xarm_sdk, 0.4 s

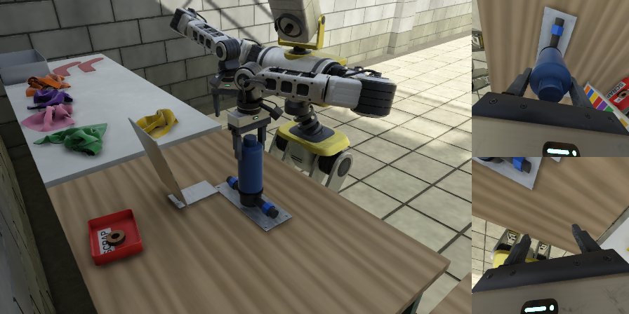R 305 -48 193, 0 0 -100, 59 -81 0, 82. L 402 165 180, 0 0 -100, 100 -2 0, 71. Base. Camera 929 794 644, -52 -69 -51, -79 62 -3
right.set_servo_cartesian([304.7, -47.6, 193.1, -179.9, 0.0, 36.0])
right.set_gripper_position(633)
left.set_servo_cartesian([402.4, 165.5, 180.3, -179.9, 0.0, 89.0])
left.set_gripper_position(550)
base.move(0.0, 0.0, 0.0)

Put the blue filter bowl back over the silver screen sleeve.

right.set_servo_cartesian([304.7, -47.2, 193.6, -179.9, 0.0, 36.0])
left.set_servo_cartesian([401.6, 166.0, 179.3, -179.9, 0.0, 38.6])
left.set_gripper_position(472)
base.move(-0.2, 0.0, 0.0)
